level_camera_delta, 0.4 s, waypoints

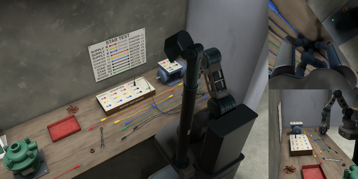R 314 1227 1153, 7 100 5, -83 8 -56, 0, tips 0 -35 156, 18 0 158, 0 -23 99, -9 0 153. Base. Camera 2006, -4 67 74, 100 7 0

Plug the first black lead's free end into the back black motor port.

R499481499499500502500t500500500i491500497m500500500r514500492 B500500500
